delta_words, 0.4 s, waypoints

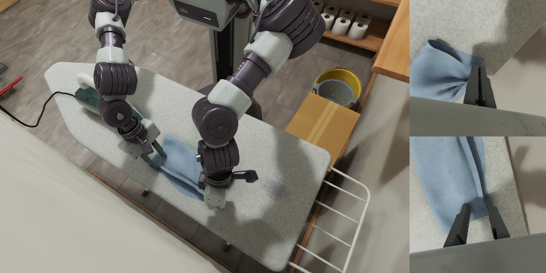R -205 682 285, 28 93 -24, -60 -3 -80, 34. L -27 671 151, -5 97 -23, -17 -24 -96, 2. Camera 1567, -8 88 47, 100 9 0

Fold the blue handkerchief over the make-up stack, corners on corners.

R down 4 tipaway 0 open 1 L left 2 down 12 near 7 tipnear 1 cw 10 tipright 2 open 3
